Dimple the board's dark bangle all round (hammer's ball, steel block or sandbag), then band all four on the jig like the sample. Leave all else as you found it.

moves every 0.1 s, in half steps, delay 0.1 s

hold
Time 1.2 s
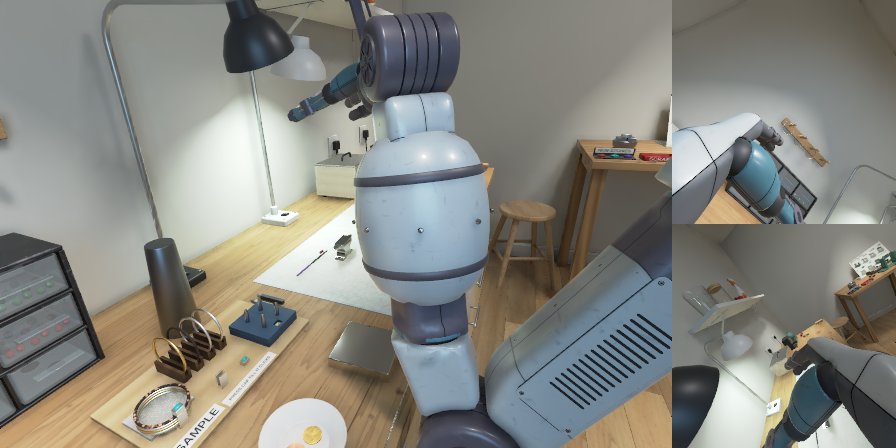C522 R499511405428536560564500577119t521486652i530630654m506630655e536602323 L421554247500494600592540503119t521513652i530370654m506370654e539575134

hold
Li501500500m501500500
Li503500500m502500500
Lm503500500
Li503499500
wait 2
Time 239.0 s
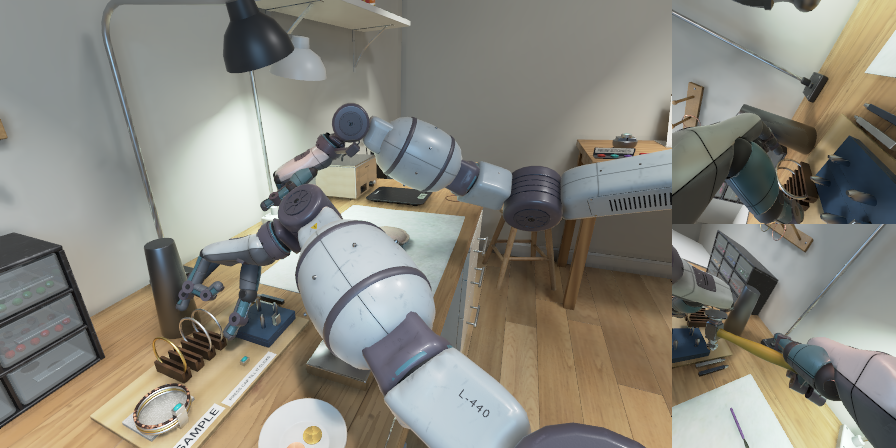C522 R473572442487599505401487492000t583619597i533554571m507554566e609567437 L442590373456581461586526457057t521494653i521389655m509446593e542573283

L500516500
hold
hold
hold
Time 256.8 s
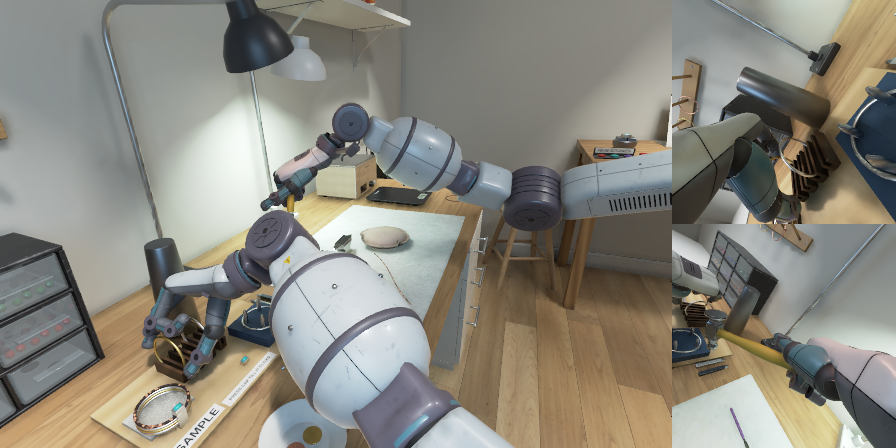C522 R473572442486599505401487492000t583619597i533554571m507554566e609567437 L433595356456581461587526457044t521486653i521398655m509446589e542574272

Lm500500496
hold
L500496500m500500497
L500482500
L503464501
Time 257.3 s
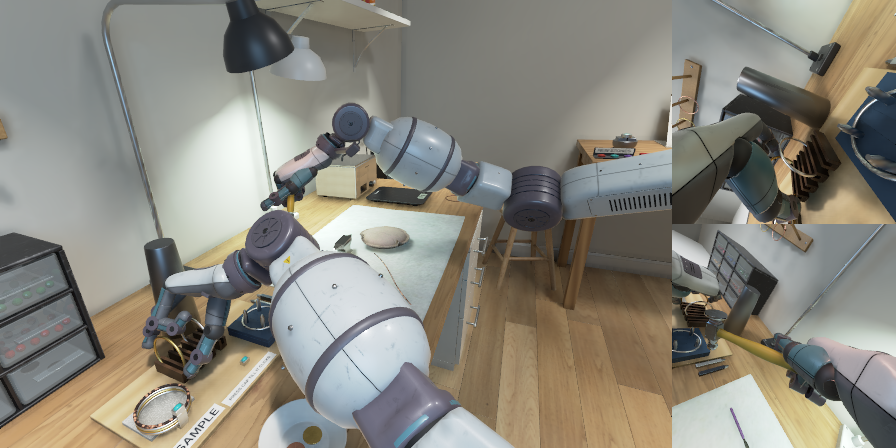C522 R473572442486599505401487492000t583619597i533554571m507554566e609567437 L433595356456581461587526457044t521486653i522398655m509446585e542574272

L504442500
L508430497501500497500
L529428486e491474478
L556436472
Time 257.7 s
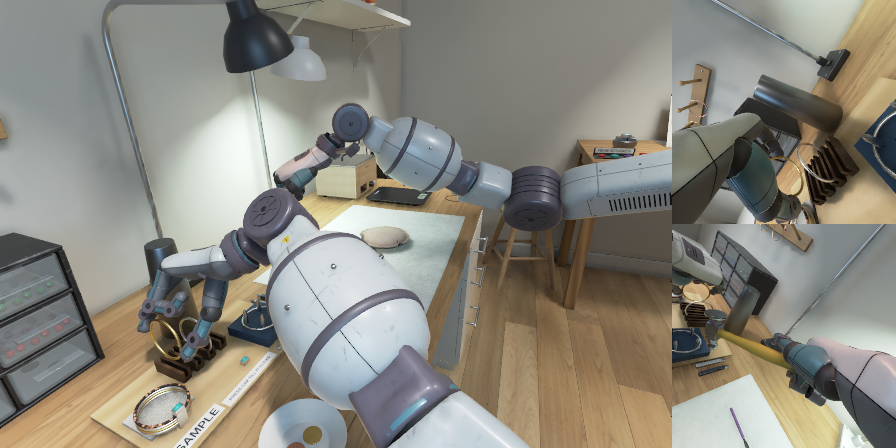C522 R473572442486599505401487492000t583619597i533554571m507554566e609567437 L433587356456581461587526457044t521486653i522398655m509446584e541571272

L577454465506498498500
L582468469516496495500
L564484488526492493500
L535498506532490491500e510520489
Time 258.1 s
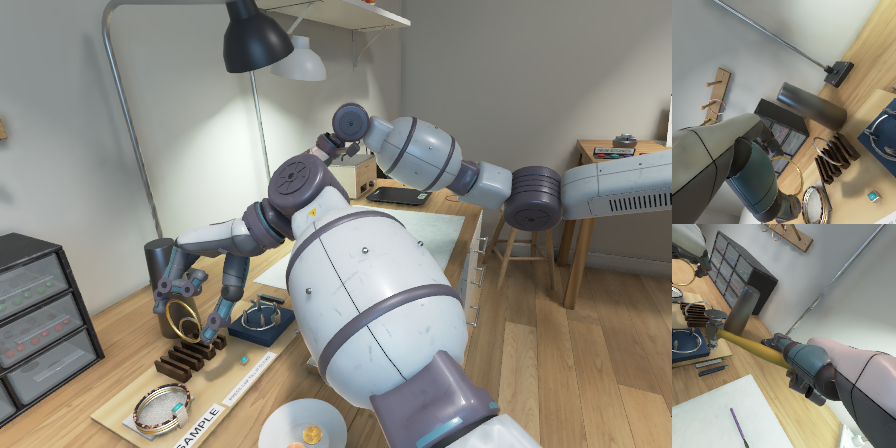C522 R473572441486599505401487492000t583619597i533554571m507554566e609567437 L447574351458584465587527459044t521486653i522398655m509446584e541571262

L516506521536490489500
L509508525537492488500
L510506524539492490500
L509508522537490491500
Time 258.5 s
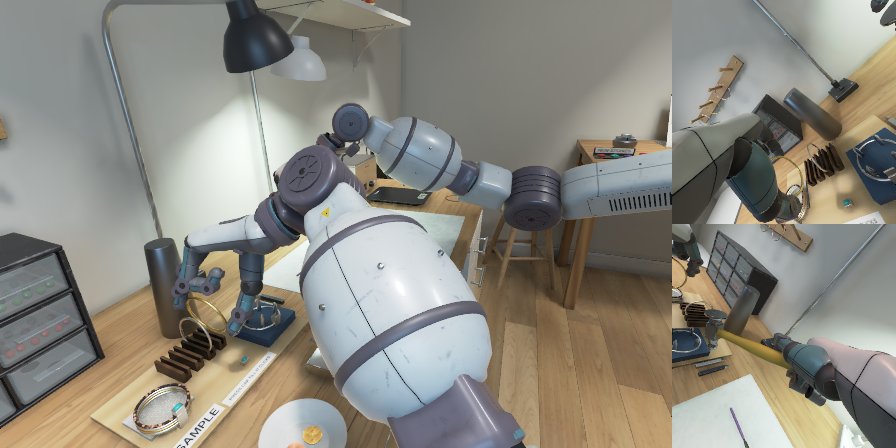C522 R473572442487599505401487492000t583619597i533554571m507554566e609567437 L452575354465592484591529471044t521486653i522398655m509446584e543576261

L509508522537490491500
L509510522537492491500
L509508522540492492500
L508508521540492492500e519534500
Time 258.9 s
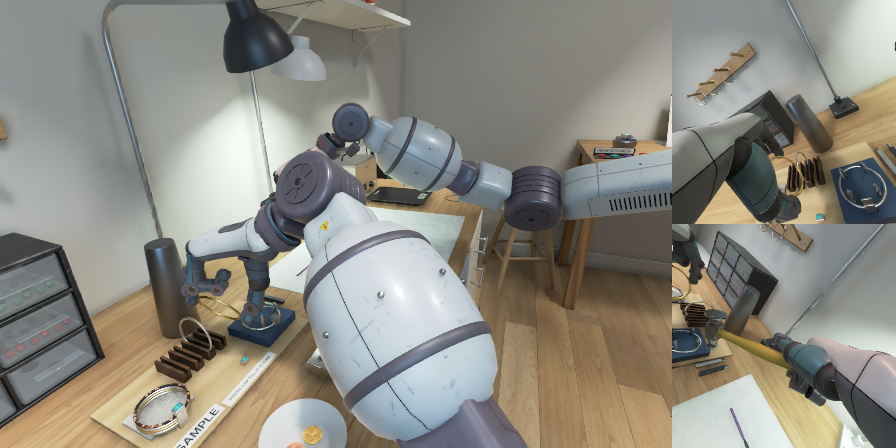C522 R473572442486599505401487492000t583619597i533554571m507554566e609567437 L454576360472596507595529485044t521486653i522398655m509446584e547583263

L509508522537492491500
L510508524537492491500
L513512525537490491500
L509512522538490493500
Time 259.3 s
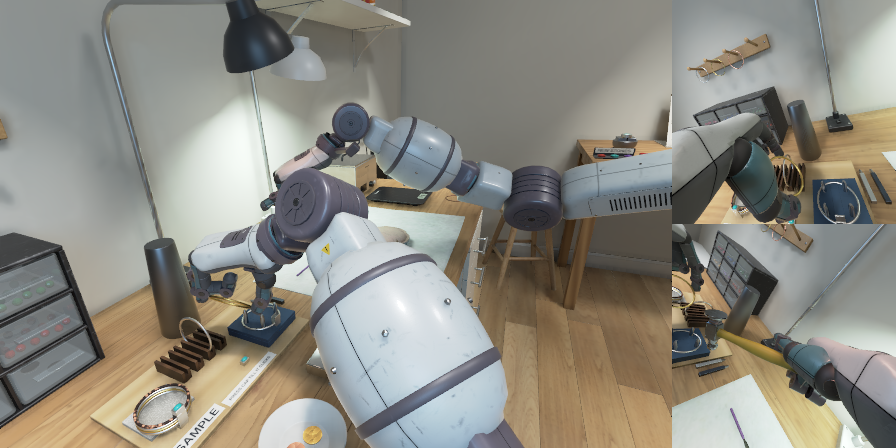C522 R473572442486599505401487492000t583619597i533554571m507554566e609567437 L456578366477593530597525497044t521486653i522398655m509446584e551590264

L509512522538492493500
L509512522540492492500
L512510523539492490500
L512512526539492490500e533544515
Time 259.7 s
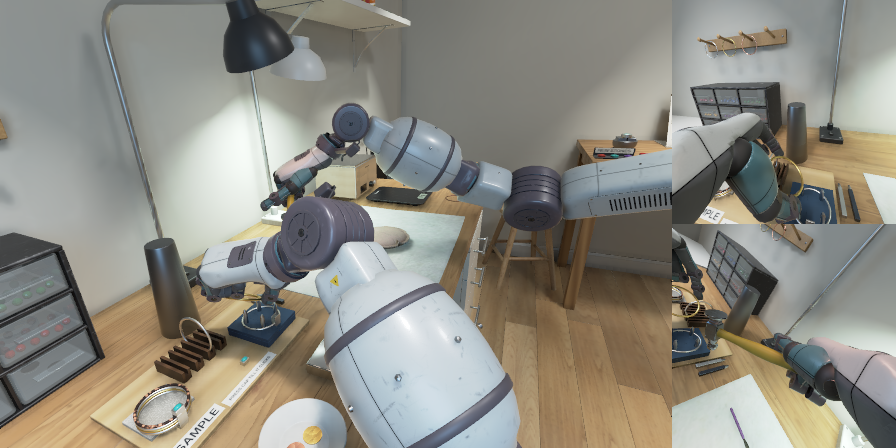C522 R473572442486599505401487492000t583619597i533554571m507554566e609567437 L458580371480583552598518509044t521486653i522398655m509446584e557599267

L512512526538490493500e534542516
L512516526538490493500
L510518524537492491500
L510526524535492492500
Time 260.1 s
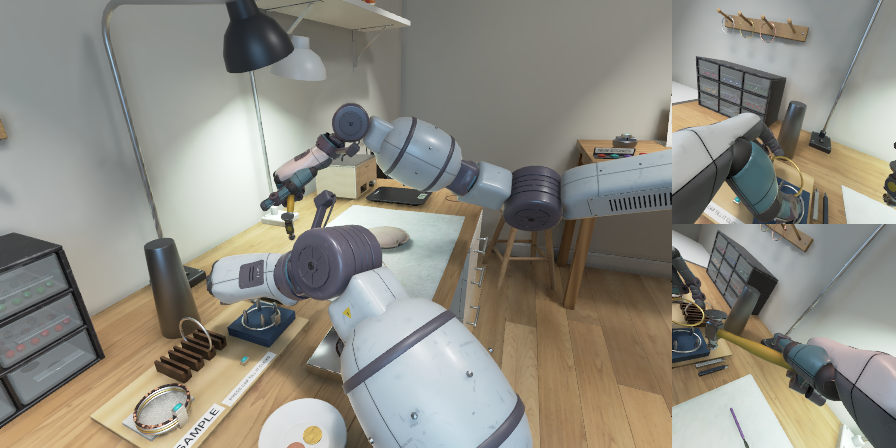C522 R473572442486599505401487492000t583619597i533554571m507554566e609567437 L461581377481567571598508519044t521486653i522398655m509446584e564608270

L508538516525494494500
L505550508
L500536500
L500518500t502495500i500505500m500499499
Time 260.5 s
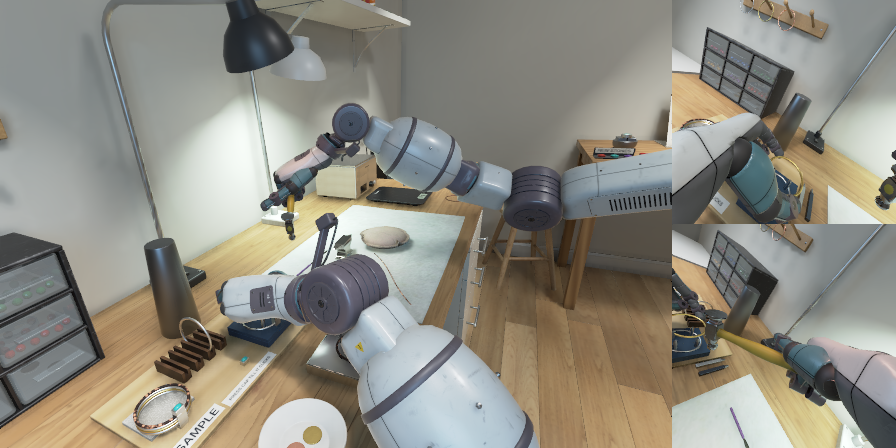C522 R473572442487599505401487492000t583619597i533554571m507554566e609567437 L462587381481555581597500523044t521486653i522398655m509446584e571616273

hold
hold
hold
L500500500
